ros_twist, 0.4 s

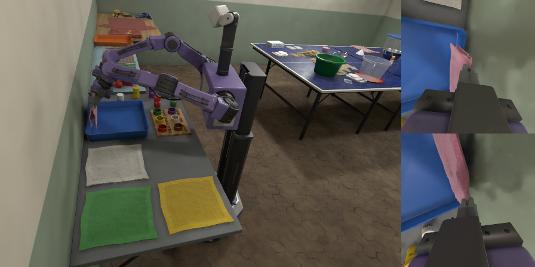R 733 -160 966, 49 8 -87, 86 15 49, 4. L 701 36 966, 49 8 -87, 86 15 49, 4. Base. Camera 382 1221 1632, -17 -81 -57, -98 13 11

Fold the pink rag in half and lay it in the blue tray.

right_twist: {linear: {x: 0.006, y: 0.000, z: -0.084}, angular: {x: 0.01, y: -0.03, z: 0.00}}
right_gripper: {position: 0.003}
left_twist: {linear: {x: 0.005, y: 0.001, z: -0.085}, angular: {x: 0.01, y: -0.03, z: 0.00}}
left_gripper: {position: 0.000}
cmd_vel: {linear: {x: 0.000, y: 0.000}, angular: {z: 0.000}}
